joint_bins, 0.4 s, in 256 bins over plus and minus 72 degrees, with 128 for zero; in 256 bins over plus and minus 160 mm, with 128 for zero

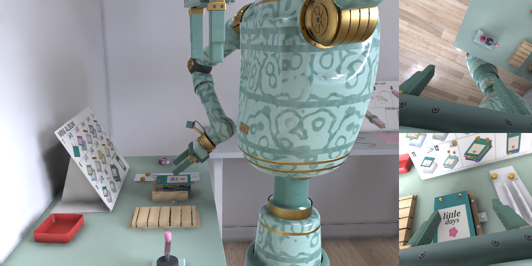R joints 44 59 -125 118 -6 -96 -19, 272 -326 871, 76 -16 -63, -20 -98 0, 96. L joints -3 140 11 122 159 -80 53, 333 318 1292, 0 0 -100, 0 -100 0, 110. Torso joints 470. Base. Camera 495 935 1321, -23 -94 -25, -97 24 -1

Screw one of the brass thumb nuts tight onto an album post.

150 146 133 127 149 184 82 223 128 128 128 128 128 128 128 255 129 128 128 128
